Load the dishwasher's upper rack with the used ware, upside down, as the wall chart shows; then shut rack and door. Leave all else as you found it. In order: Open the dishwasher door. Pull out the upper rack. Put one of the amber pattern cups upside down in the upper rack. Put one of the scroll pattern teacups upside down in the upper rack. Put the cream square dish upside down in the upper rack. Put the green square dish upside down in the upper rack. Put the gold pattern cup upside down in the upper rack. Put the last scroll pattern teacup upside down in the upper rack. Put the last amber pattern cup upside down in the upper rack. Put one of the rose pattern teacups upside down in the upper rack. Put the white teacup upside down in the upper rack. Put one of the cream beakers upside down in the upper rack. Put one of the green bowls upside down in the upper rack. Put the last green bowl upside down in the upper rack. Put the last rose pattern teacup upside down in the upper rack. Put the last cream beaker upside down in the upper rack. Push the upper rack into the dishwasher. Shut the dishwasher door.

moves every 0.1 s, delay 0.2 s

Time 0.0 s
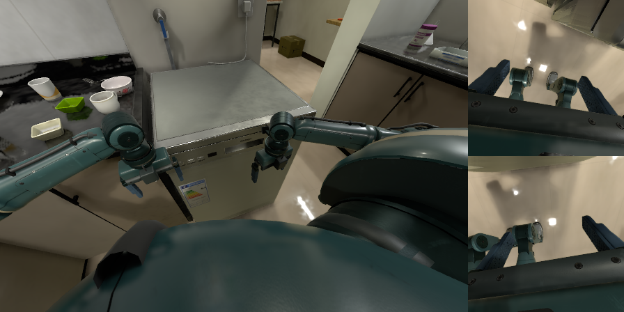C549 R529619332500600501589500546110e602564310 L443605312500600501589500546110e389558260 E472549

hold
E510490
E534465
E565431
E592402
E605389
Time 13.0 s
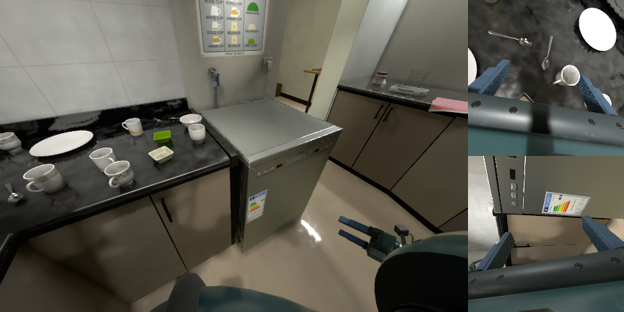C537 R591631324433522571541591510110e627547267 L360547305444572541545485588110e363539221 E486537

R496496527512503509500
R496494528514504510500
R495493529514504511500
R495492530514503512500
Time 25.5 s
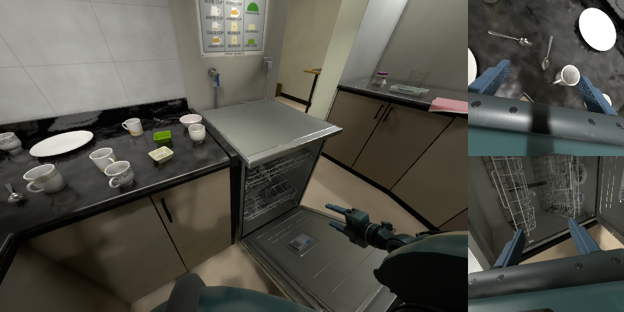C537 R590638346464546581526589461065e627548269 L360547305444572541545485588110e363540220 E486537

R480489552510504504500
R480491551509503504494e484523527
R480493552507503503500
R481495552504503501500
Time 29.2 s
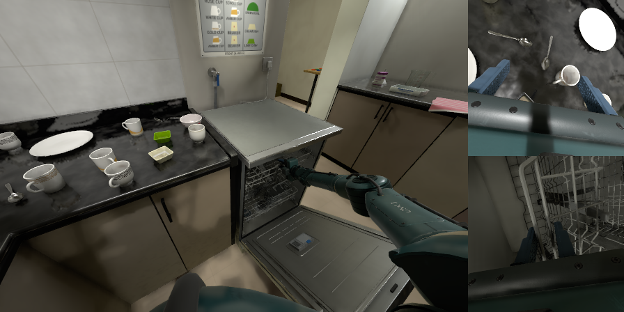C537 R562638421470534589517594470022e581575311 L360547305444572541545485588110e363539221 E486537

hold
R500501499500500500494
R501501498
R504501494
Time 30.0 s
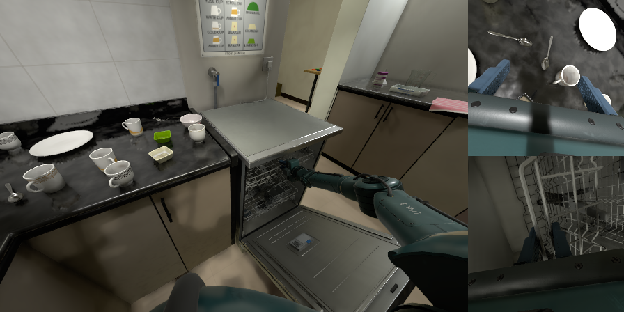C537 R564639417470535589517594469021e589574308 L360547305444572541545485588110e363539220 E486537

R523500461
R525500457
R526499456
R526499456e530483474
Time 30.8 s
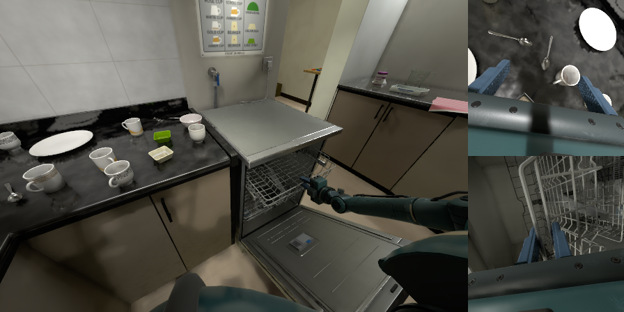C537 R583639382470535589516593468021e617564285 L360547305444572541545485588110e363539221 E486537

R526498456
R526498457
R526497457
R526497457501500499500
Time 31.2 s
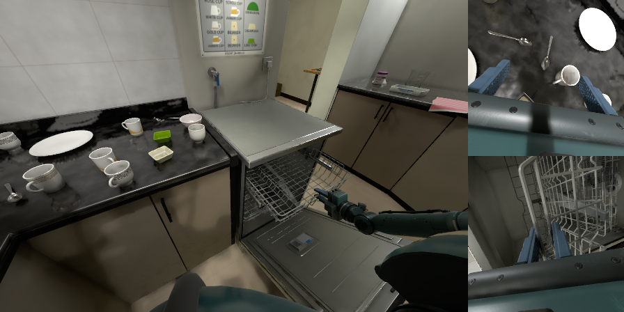C537 R593639364470535589516593468021e623556276 L360546305444572541545485588110e363539220 E486537

R526497457
R527497457
R526496457502500499500
R525496459
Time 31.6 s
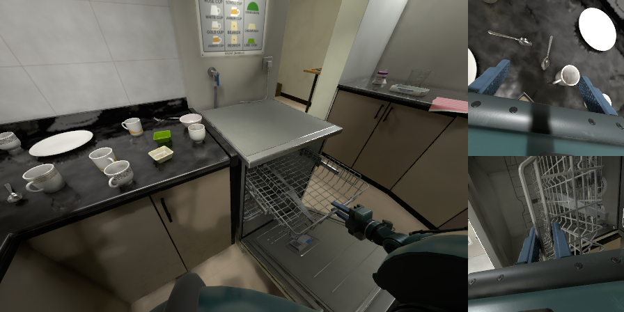C537 R603639345470536588516593468021e626549269 L360546305444572541545485588110e363539220 E486537

R523496463
R521496468
R519496472
R516495476
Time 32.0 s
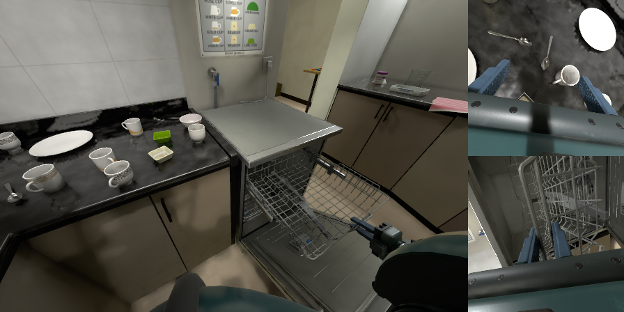C537 R612639329470536588516593468021e627546266 L360546305444572541545485588110e363539220 E486537

R514495480
R511495485
R509495490502500499524 L500501500
R506495495 L503502504
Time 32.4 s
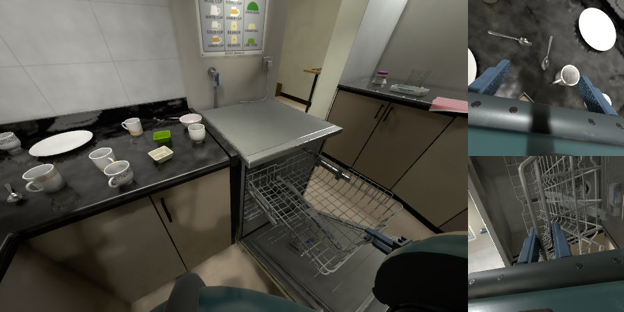C537 R617640320470536588516593468021e628545265 L360546305444572541545485588110e363539220 E486537

R505496493 L506503509
R503497488 L511505516
R505492481500499500500 L514506521500501500494
R502483482501495498500 L518505524498504499500
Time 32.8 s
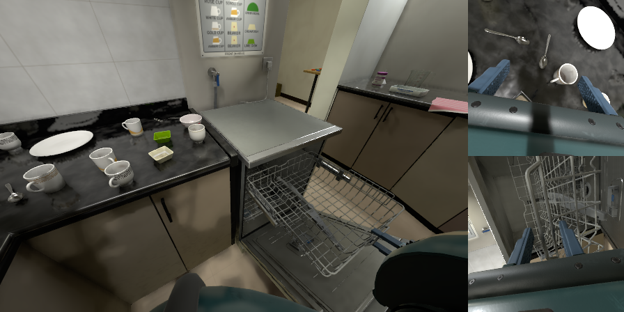C537 R619638316470535589517594469045e628544265 L362548309444572541545485588110e363540225 E486537

R496477490501490496500 L520505526496506499494
R489479501501486495500e501478490 L522505528495509499500
R486482510502483494500 L522505528495510499494
R484485513502482493500 L522504528495510498500
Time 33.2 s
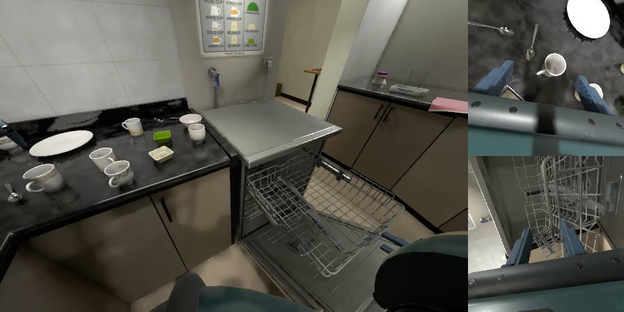C537 R617629313458535584527593474045e628536262 L372550321449575542553489584095e365541238 E486537

R485486513501482493500 L522505528495510498494
R484485513501482493500 L521505528495511498500
R485485513502482493500e500493498 L521506527495511498496e510497524
R484485512502482494500e500496499 L521508527495510498500e510497524
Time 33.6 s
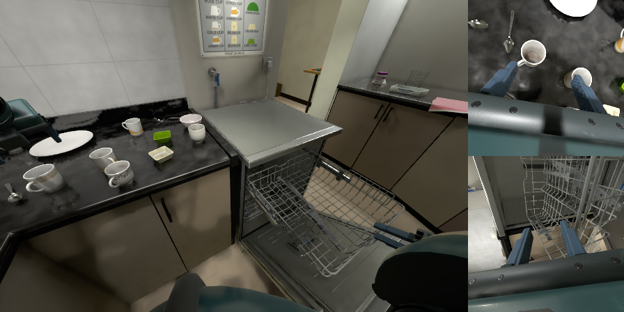C537 R612623318444539573541590484045e628530260 L380552332457579543564493577087e369541250 E486537

R484485511502483494500e498490499 L520510527495510499500
R484485510501483493500e498491500 L519513527495511499500
R484484509501482493500 L517514526495511498500
R484484508502482493500 L513517522495509498500
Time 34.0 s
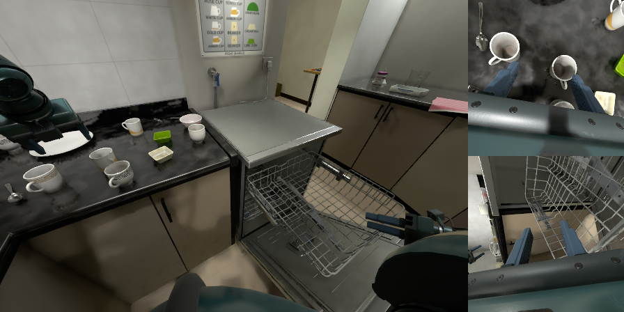C537 R605617323431543558552585499045e628526259 L389556343465583543575498566083e374540260 E486537

R485484506502483494500 L508519517496507499500
R486484505501487495500 L504518511498505499500
R488485504501491496500 L500514507
R492490502501495498500 L499508503500501500500
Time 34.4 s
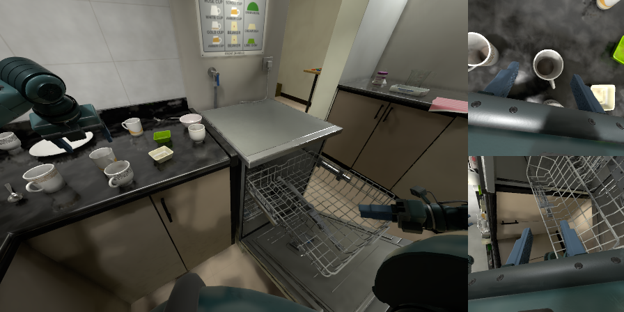C537 R599610325423549541558580514045e627523259 L393564351471587541582500558083e377542265 E486537

R498496500500498500500
hold
hold
L499510503
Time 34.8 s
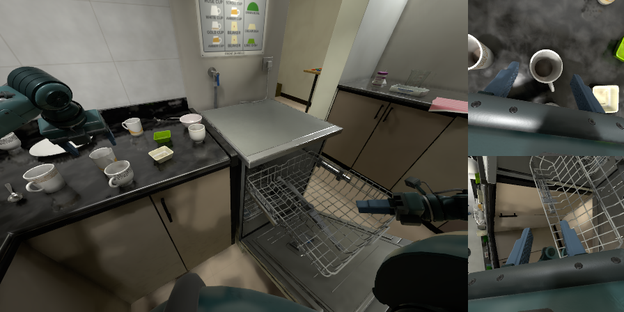C537 R597607326422550538559579517045e626521259 L392566352472587541582500557083e377543266 E486537

L497520507
L495525509
L494523509
L495518508
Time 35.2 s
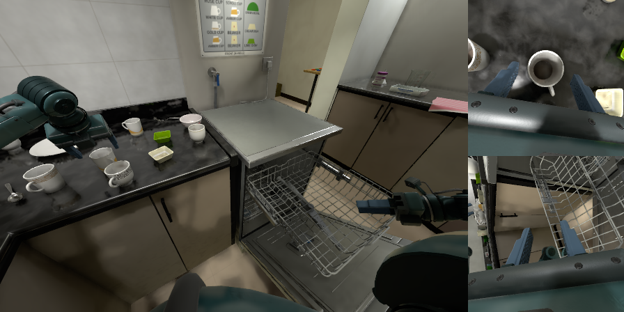C537 R597607326422550538559579517045e626521259 L391573354472587541582500557083e378546266 E486537

L496513506
L498507503
hold
hold
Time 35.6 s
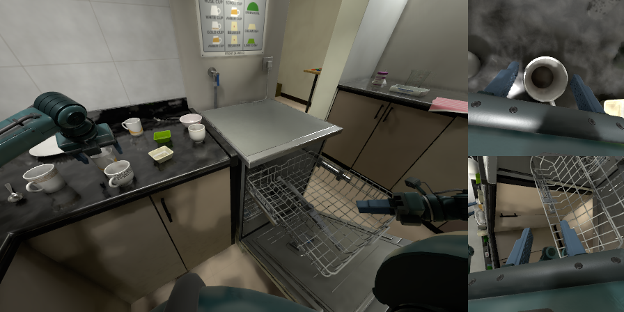C537 R597607326422550538559579517045e626521259 L390578357472587541582500557083e379549266 E486537

L500499500500500500494
hold
L500500500500500500494
L500500500500500500494
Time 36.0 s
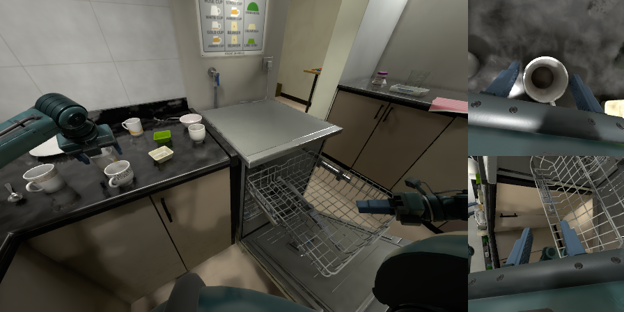C537 R597607326422550538559579517045e626521259 L390578357472587541582500557077e379549267 E486537

L500500500500500500494
L500500500500500500494
L500500500500500500494
L500500500500500500494
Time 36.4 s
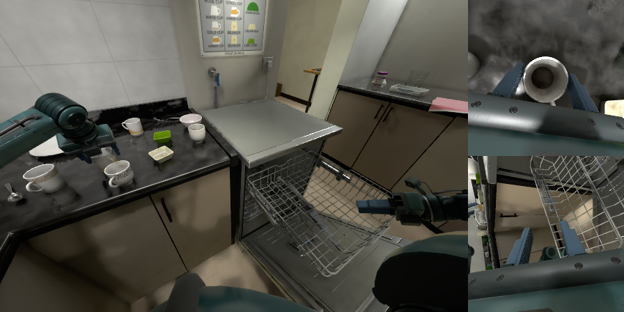C537 R597607326422550538559579517045e626521259 L390578357472587541582500557065e379549267 E486537

L500500500500500500494
L500500500500500500494
hold
L500500500500500500494
R498499500 L500498500
R492493501501499500500 L500489500e500492501
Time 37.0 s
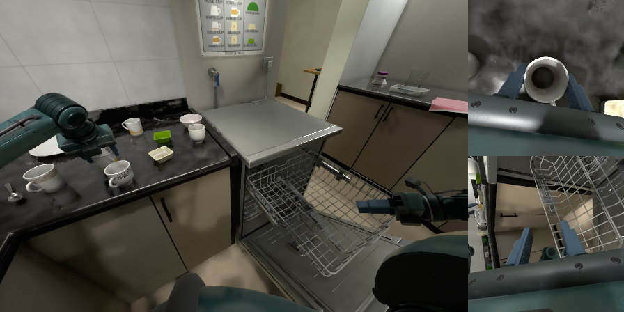C537 R597607326422550538559579517045e626521259 L390578357472587541582500557060e379549267 E486537

R485486503502498501500 L500478500e501488503
R478478504505496504500 L501464500501499498500e502482505
R472474504509493506500 L504455499501499495500
R469470503512490507500 L517453495502499490500
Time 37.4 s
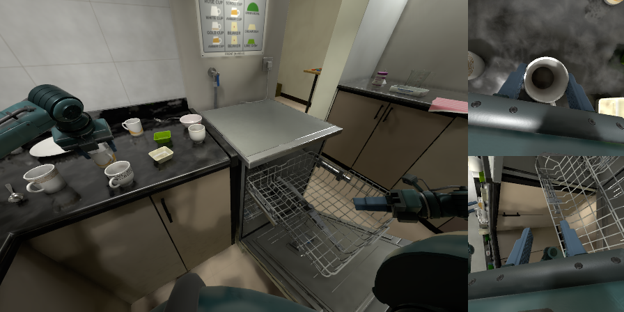C537 R591602327420547537556580522045e626519258 L390570357472587541582499557060e379545267 E486537

R468469503513489508500 L533461489502499486500
R468469503513489508500 L545469484502498484500
R467469503513489508536 L551476482503498483500
R467469503513489508500 L554481481503498482500
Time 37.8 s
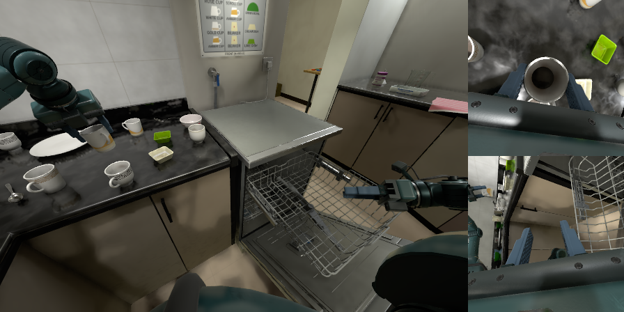C537 R577589328410531532543579544045e626519257 L402553352488589543579482559060e380539269 E486537

R468469503513489509500 L555484481503498482500e501501501
R468470502513489509500 L556486481502498483500
R468470501513489508500 L557486481502498483500
R468469501513489508500 L557487481503498483500
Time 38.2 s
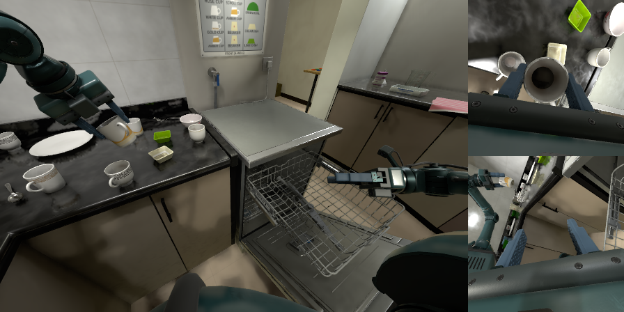C537 R563575330403515521525572564075e627523258 L425545344509588547570461560060e381539270 E486537

R468470501513489508500 L557488481503498482500
R468471501512489509500 L556489482503498482500
R468471501512490509500 L557490482503498483500
R468472500513490508500 L557491483503498483500
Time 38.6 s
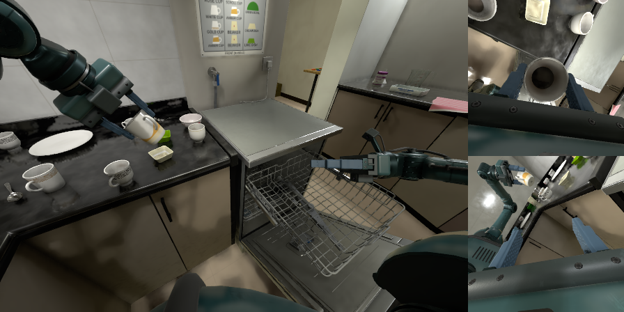C537 R550562330400501506505560580081e628531262 L449540336529581551556442560060e384541274 E486537

R468472500513489508500 L557491483503499483500
R468473499513489508500 L557491484503499483500
R467474499513490508500e490529528 L558493485502498483500
R466475497512490508500 L557495487502498483500
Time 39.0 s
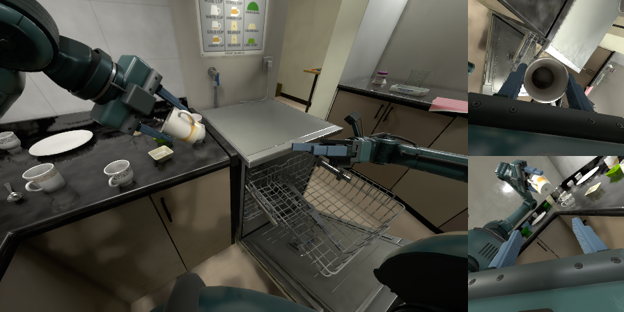C537 R536550330401489489485543589081e626543271 L474536328547569555538428558060e391544280 E486537

R466477497511490508500 L554497490503498485500
R469482496508493506500 L545501495502499490500
R474487496505497503500 L533505500501500495500
R484493496 L518504501
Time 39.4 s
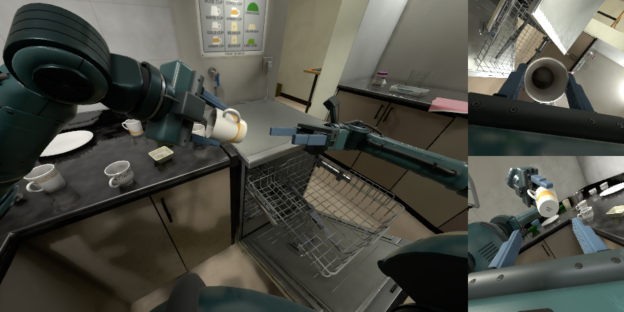C537 R521541328405482473469526591081e620555284 L496536324558557558521420556060e403548288 E486537

hold
hold
hold
hold
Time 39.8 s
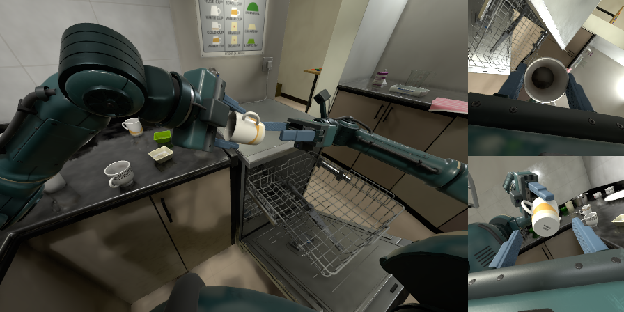C537 R517539327406482472468524592081e618556286 L501537324559556559520420556060e406548290 E486537

R492499497
R484497494
R476495491
R473494491
R474494492
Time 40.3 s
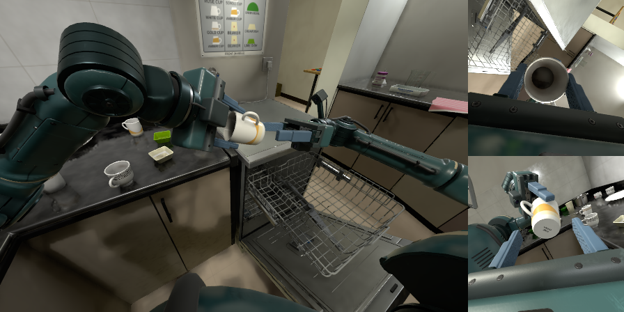C537 R513538326406482472468524592081e617558288 L501537324559556559520420556060e406548290 E486537

R478495493
R483497494
R488498496
R494499498
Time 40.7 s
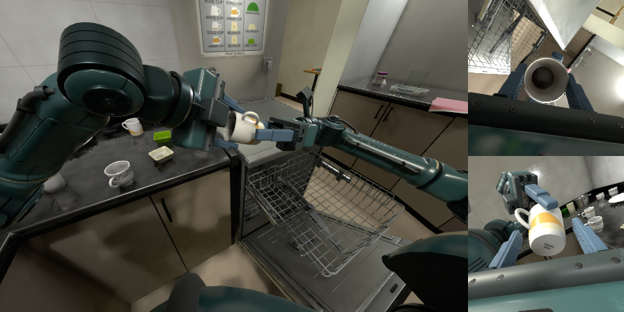C537 R503536322406482472468524592081e613560293 L501537324559556559520420556060e406548290 E486537

hold
hold
R500500500500500500494
hold
R500500500500500500494
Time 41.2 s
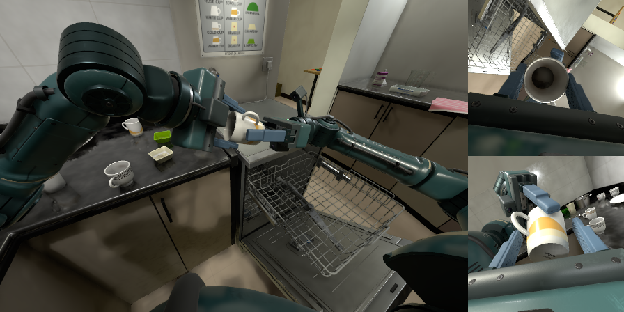C537 R500535322406482472468524592081e612560293 L501537324559556559520420556060e406548290 E486537

R500500500500500500494
hold
R500500500500500500494
hold
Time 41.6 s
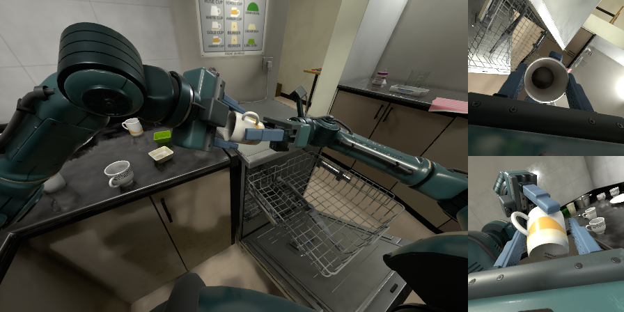C537 R500536322406482472468524592069e612560293 L501537324559556559520420556060e406548290 E486537

R500500500500500500494
hold
R500500500500500500494
hold
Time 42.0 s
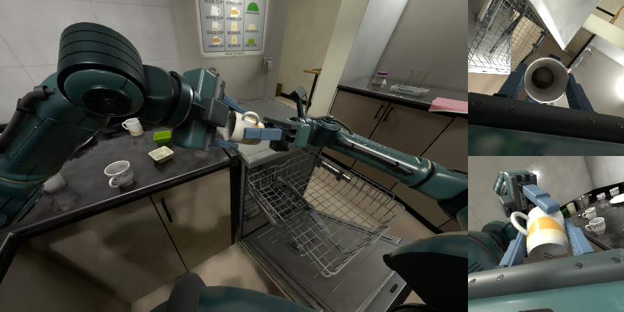C537 R500536322406482472468524592058e612560293 L501537324559556558520420556060e406548290 E486537

hold
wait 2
L500500500500500500520
hold
hold
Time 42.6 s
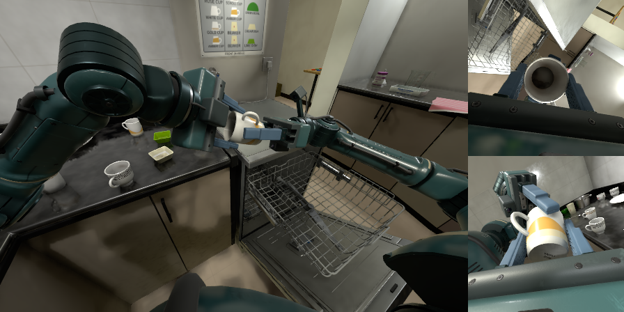C537 R500536322406482472468524592057e612560293 L501537324559556558520420556061e406548290 E486537

hold
L500500500
R500499500
R506502501
R517506504
